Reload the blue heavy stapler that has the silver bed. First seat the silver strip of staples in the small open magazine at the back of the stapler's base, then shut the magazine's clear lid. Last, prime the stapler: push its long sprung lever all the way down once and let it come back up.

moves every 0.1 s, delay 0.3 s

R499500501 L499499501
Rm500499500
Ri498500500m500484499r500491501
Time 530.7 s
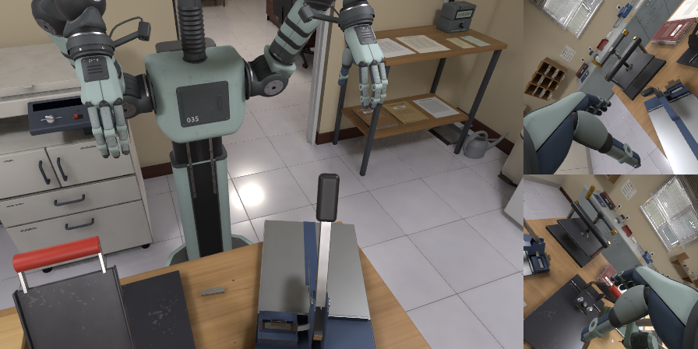C539 R444582376501600500533500406081t513490603i518589604m503590605r489590602e397555448 L545581414500600500467500594081t513510603i518411604m503411605r489410602e536555499

R499499502i496500500m500463488r500464495 L500500502
Ri496500500m501453468r502447473
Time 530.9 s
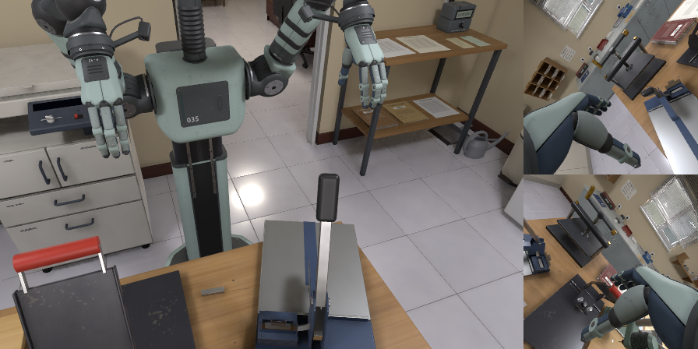C539 R444582376500600500533500406081t513490603i518589604m503589605r489590602e397555448 L545581414500600500467500594081t513510603i518411604m503411605r489410602e536555498

R500499502i497500500m502465463r502457456
Rr502481464
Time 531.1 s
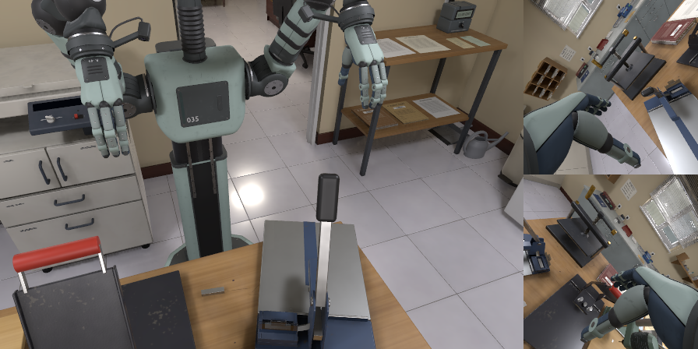C539 R444582376501600500533500406073t513490603i515589604m503561599r489565601e397555448 L545581414500600500467500594081t513510603i518411604m503411605r489410602e536555499

Rr501496482
Rm500499494r500499494
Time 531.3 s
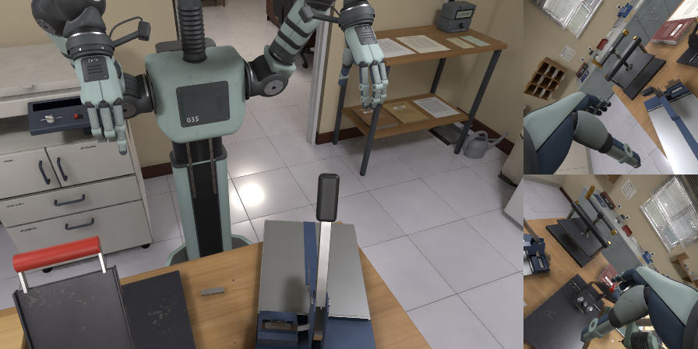C539 R444582376501600500533500406062t513490603i514589604m504540577r491537577e397555448 L545581414500600500467500594081t513510603i518411604m503411605r489410602e536555499

Rr500500495
R500505501500500499500t500503501i500497501
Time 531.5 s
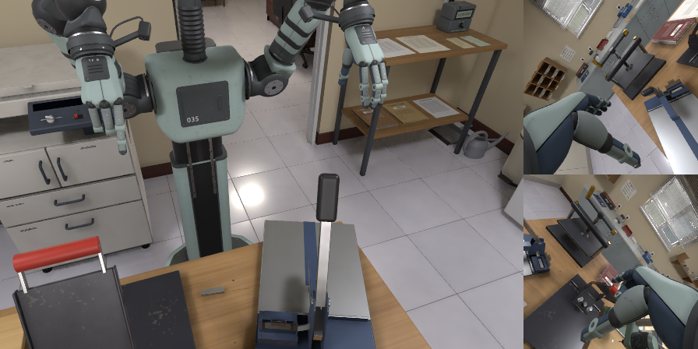C539 R445582376501600500533500406060t513489603i513589604m505536567r491534560e397555448 L545581414500600500467500594081t513510603i518411604m503411605r489410602e536555499

R501514502t500507501i500493501m500500499
R502525502501501497500t500510501i500491501
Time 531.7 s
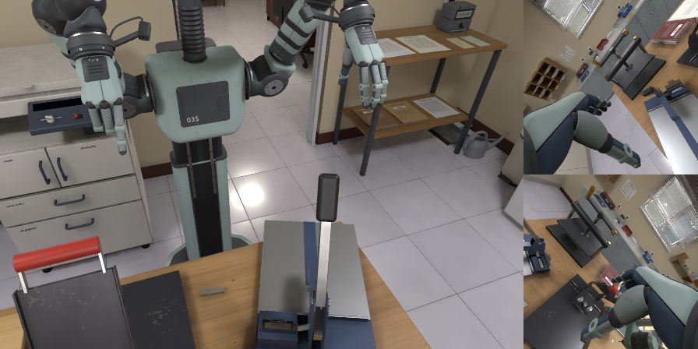C539 R445582376501600500533500406060t513489603i513589604m505536563r491533557e397555448 L545581414500600500467500594081t513510603i518411604m503411605r489410602e536555499

R503532503501502496500t500511500i500490500
R504541503501502495500t500511500i500490500
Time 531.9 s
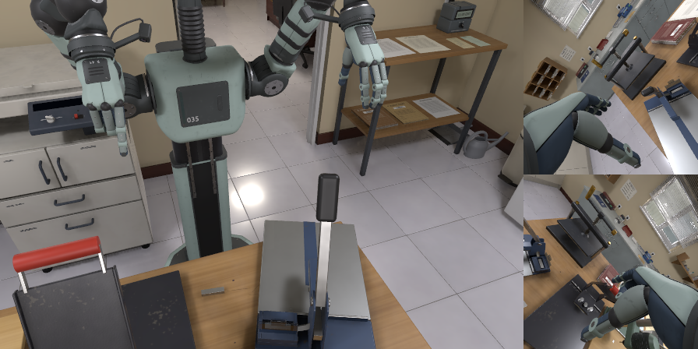C539 R445584376501600500533500406056t513492604i513585605m505536563r491534556e395556448 L545581414500600500467500594081t513510603i518411604m503411605r489410602e536555499

R506548504501502495500t500511500i500490500
R507553504502502494500t500511500i500489500
